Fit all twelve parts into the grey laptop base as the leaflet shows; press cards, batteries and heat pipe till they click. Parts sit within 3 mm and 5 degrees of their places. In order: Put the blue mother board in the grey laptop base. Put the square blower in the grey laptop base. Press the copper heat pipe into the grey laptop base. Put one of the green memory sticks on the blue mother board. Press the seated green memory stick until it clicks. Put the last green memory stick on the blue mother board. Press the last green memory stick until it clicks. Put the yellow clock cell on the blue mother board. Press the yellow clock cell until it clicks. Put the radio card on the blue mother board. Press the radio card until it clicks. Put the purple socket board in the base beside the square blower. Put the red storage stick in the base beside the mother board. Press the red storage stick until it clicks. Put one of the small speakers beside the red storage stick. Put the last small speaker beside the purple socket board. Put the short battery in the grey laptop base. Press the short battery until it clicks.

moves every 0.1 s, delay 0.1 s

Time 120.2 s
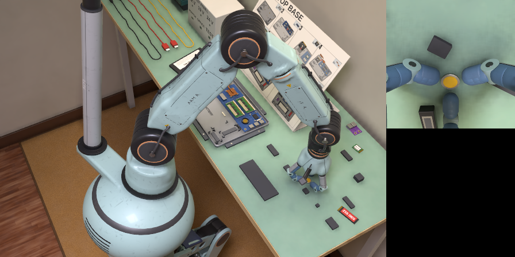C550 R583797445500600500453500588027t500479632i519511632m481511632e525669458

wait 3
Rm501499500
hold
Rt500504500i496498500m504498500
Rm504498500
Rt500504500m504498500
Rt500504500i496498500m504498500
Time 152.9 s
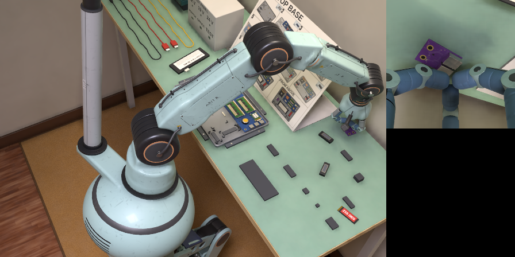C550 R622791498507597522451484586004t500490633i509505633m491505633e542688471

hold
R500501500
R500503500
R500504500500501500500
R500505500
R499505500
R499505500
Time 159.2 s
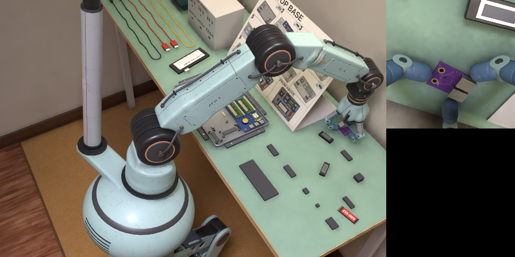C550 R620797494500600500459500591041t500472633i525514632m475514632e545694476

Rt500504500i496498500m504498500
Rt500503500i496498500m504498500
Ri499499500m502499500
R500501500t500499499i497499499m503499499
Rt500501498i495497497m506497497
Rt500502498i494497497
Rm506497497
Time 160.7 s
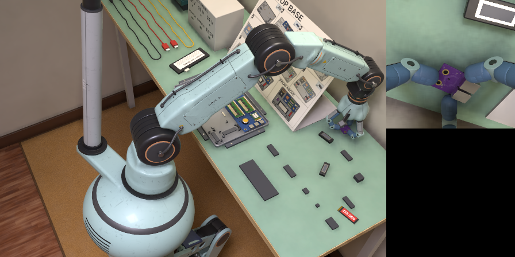C550 R620795494500600500459500591032t500478632i522511633m478511633e545693475

R500492500
R500497500
hold
hold
R498491490i493499497
R495482478501499498500m507499497
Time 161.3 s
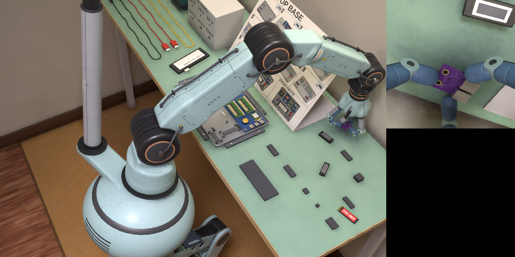C550 R620792494500600500459501591032t500478631i522511633m478511633e544692475

R487478463503498490500
R476481454504498481500
R458484461506497476500
R443487475507496476500
R436492495504497484500
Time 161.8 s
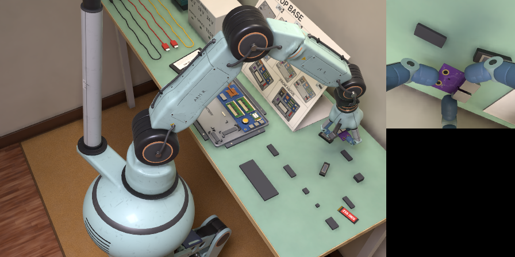C550 R611783477524597507457505590032t500478631i522511633m478511633e525671466

R435497513502498494500
R439500528501498501500
R441501534501498505500
R443501538502498507500
R445502540502498508500t500501500m507500497
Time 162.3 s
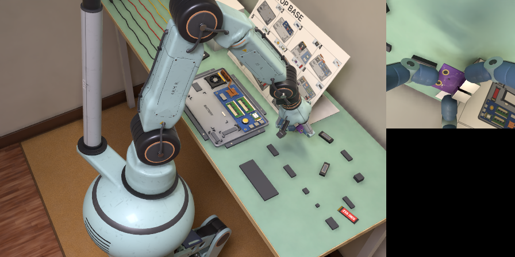C550 R578779485537592512454506589032t500478631i522511633m478511633e497657465

R445503542501498510500t500500501
R446503542500499511500
R446503543500499512500t500501499i494498497m506498497
R445504543499499513500
R446505542497499513500
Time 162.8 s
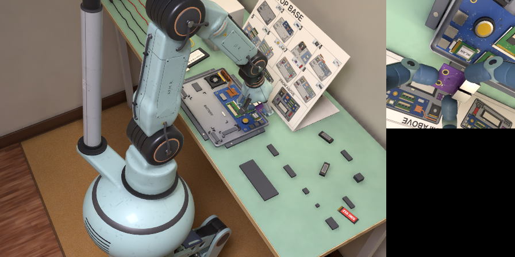C550 R548780507522596515452497588032t500478632i522511633m478511633e488655464

R445506542496499512500
R444508542495499510500
R444509540495499509500
R448511535494500508500
R455512530495500506500
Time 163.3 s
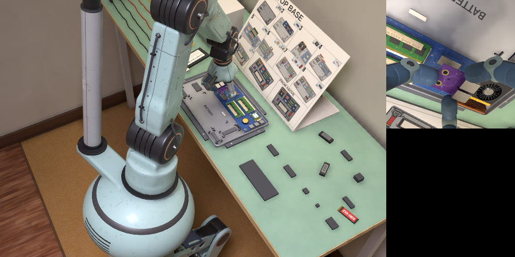C550 R519784529504600508452495587032t500478631i522511632m478511633e490657471

R464513523496500504500
R475512515
R484512510
R491511505
R496507502
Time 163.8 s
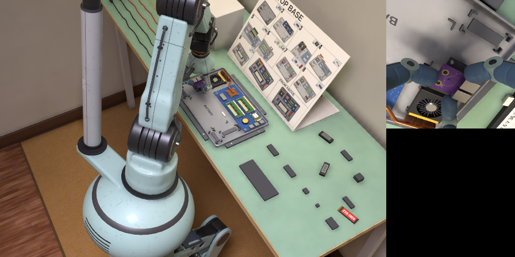C550 R502790539498600502452497588032t500478631i522511632m478511633e491661483

R499503501
hold
hold
hold
R500501500
R500502500
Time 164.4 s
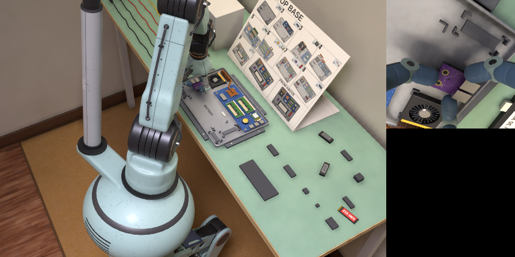C550 R501792540498600502452497588032t500478631i522511632m478511633e491661484

R500504499
R500505499
R500505500
R500504500
R500503500
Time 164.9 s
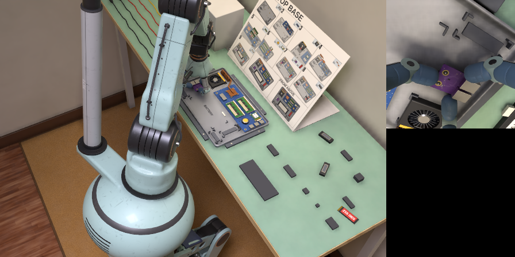C550 R501794540498600502452497588032t500478631i522511632m478511633e492662486

hold
R500501500
hold
hold
R500500500
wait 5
Rt500501500i497499499m503499499
Rt500501500i499500500m501500500
Rt500498500i502501500m498501500
Rt500497500i503502500m497502500
hold
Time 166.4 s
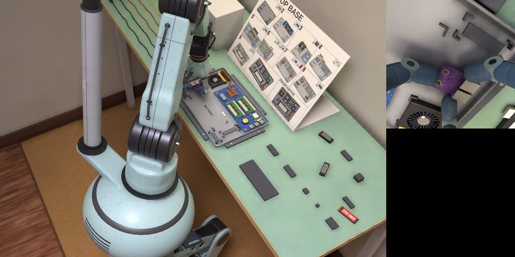C550 R501795540498600502452497588032t500478632i523511632m478511633e492662486

Rt500497500i501501500m499501500
Rt500498501i500501500m500501500
Rt500498501i499501500
R500496500
R500488500t500499500
R500487500m500501500
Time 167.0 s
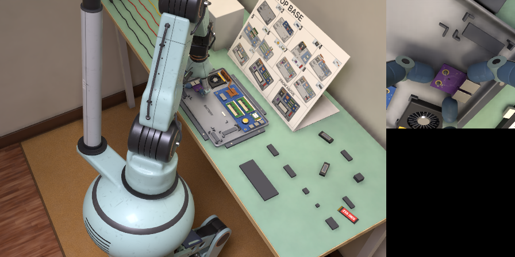C550 R501794540498600502452497588039t500473633i524513632m475513633e492662486

hold
R500499500
hold
hold
R506491493t500505500i496498500m504498500
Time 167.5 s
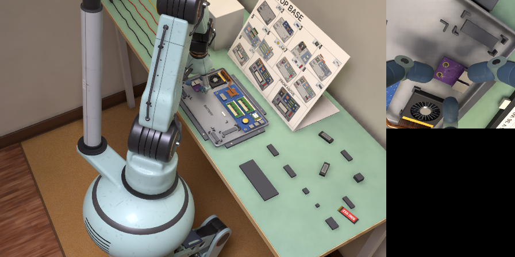C550 R501791540498600502452497588040t500472632i524514632m476514633e491661483

R514482484
R525480471502500499500i496498500m504498500
R533484462504500497500t500503500i496498500m504497500
R539487454505499494500i496498500m504497500
R542489451505499493500t500503500i496498500m504497500
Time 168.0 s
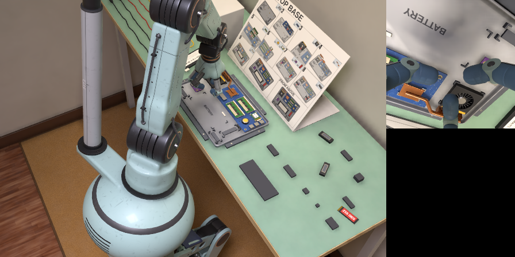C550 R513783526501600507452494587029t500478632i519511633m480511633e489656470

R542492450503499492500t500503500i496498500m505498500
R542494450501499492500t500503500i496498500m505498500
R543496451499498492500t500504500i496497500m505498500
R544497450498498492500t500504500i496497500m504497500
R544498450497499493500t500504500i496497500m504497500
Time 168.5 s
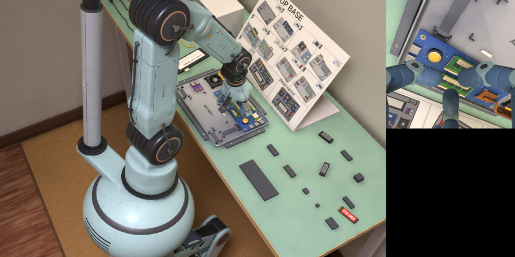C550 R535779500513598512448497586016t500482633i514508633m487508633e480653457

R544498450496499494500t500504500i496498500m504498500
R544500450495499494500t500504500
R545501449495499494500t500505500i498499500m502499500
R544502450495499494500t500502499i496498498m504498498
R544502450496499495500t500506496i490494493m510494493
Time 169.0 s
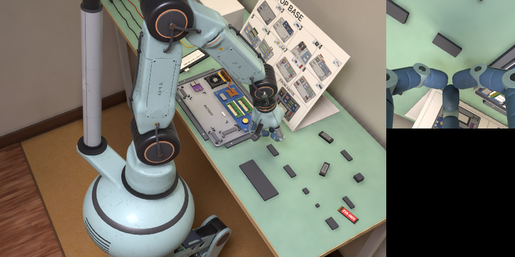C550 R558778472523597507447507584005t500489633i509505633m491505633e483654461

R544503450497499498500t500501500i499500500m499500500
R545505449498499501500i501501501m498501501
R545506450501498505500
R546507449503498509500
R546509450505497513500
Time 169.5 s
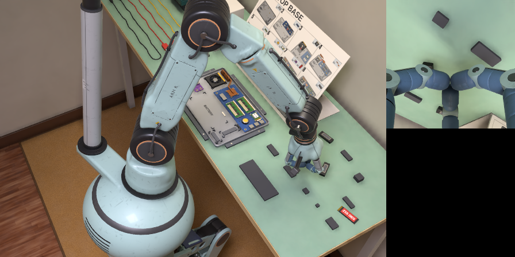C550 R582780445519598507444505583003t500490632i508504632m492505632e504659459

R544511451507497517500
R540513455508498518500
R535514461507498515500
R525514472504498509500
R516514481502499504500
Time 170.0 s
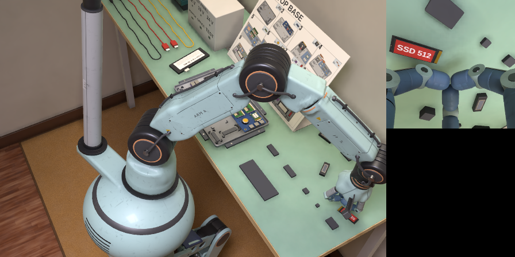C550 R601787422490597520442478579003t500490632i508504632m492505632e537679441

R510512490501500501500
R506511495
R502507498
hold
hold
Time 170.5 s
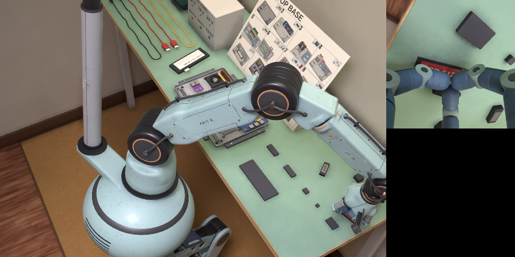C550 R605792417488597522443475578003t500490632i508504632m492505632e544688435

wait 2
R501500501
R502502501
R502504502
R502504502
R501504501
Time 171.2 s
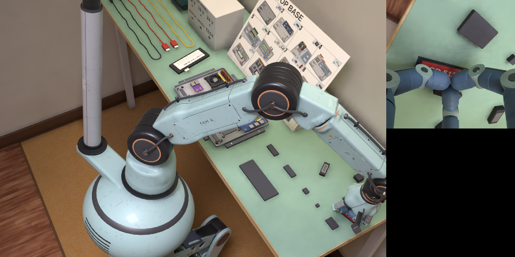C550 R605793418488597522443475578003t500490632i508504632m492505632e544688435

R500504500
R500505500
R500505500
R500505500
R500505500
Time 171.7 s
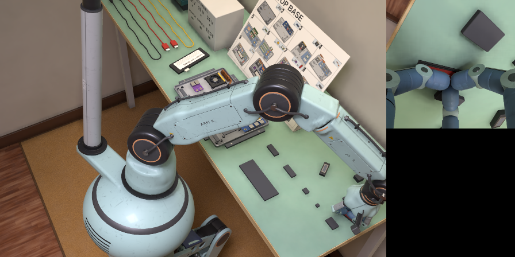C550 R606795418488597522443475578003t500490632i508504632m492505632e545689435

R500500500
hold
Rt500499501
hold
Rt500499501
hold
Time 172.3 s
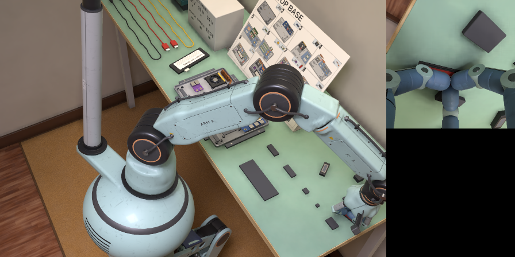C550 R606795418488597521443476578003t500490632i508505632m492505632e545689435

hold
R502501500
R504502498
R506502496
R509501495t500498501
R511501494
R511501493t500497501
